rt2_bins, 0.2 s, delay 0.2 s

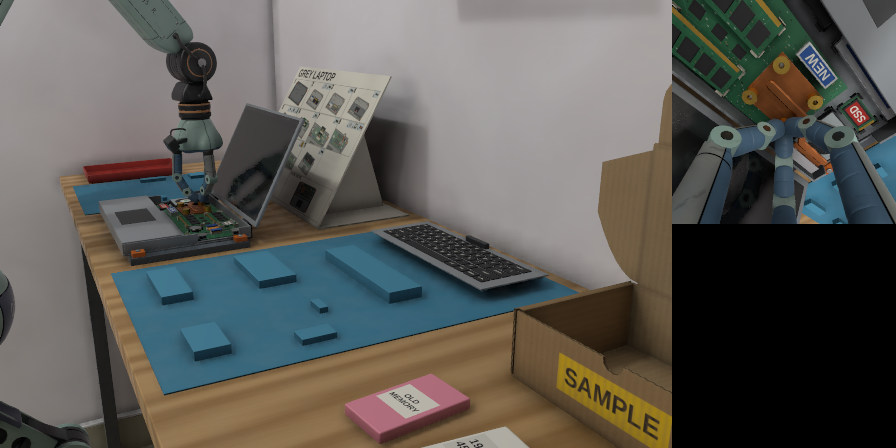R 398 59 41, -1 0 -100, -28 96 0, 0, tips 0 -7 145, 8 4 146, -7 4 145. Base. Camera 100 -1183 345, 41 87 -28, 90 -43 -2

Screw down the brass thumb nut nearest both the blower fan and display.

0 129 128 129 126 127 40 255 128 129 127 126 127 127 130 127 127 128 128 128
